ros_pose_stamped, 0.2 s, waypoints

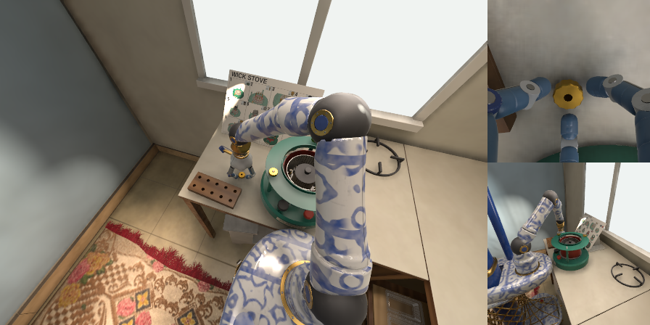R 418 314 824, 1 0 -100, 74 -67 1, 39, tips 0 -28 146, 24 13 146, -23 14 146. Base. Camera 35 174 1513, 53 18 -83, 32 -95 -1
pose: {position: {x: 0.4178, y: 0.3137, z: 0.8243}, orientation: {x: 0.915, y: 0.403, z: 0.002, w: 0.003}}
gripper: {position: 0.0390}
thumb: {thumb_x: 0.0000, thumb_y: -0.0276, thumb_z: 0.1462}
index: {index_x: 0.0240, index_y: 0.0135, index_z: 0.1464}
middle: {middle_x: -0.0234, middle_y: 0.0142, middle_z: 0.1463}
base: {forward: 0.0000, left: 0.0000, turn_left: 0.000}

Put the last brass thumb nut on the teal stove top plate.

pose: {position: {x: 0.4176, y: 0.3130, z: 0.8187}, orientation: {x: 0.915, y: 0.403, z: 0.002, w: 0.003}}
thumb: {thumb_x: 0.0000, thumb_y: -0.0277, thumb_z: 0.1459}
index: {index_x: 0.0240, index_y: 0.0135, index_z: 0.1465}
middle: {middle_x: -0.0233, middle_y: 0.0142, middle_z: 0.1470}
base: {forward: 0.0000, left: -0.0001, turn_left: 0.000}
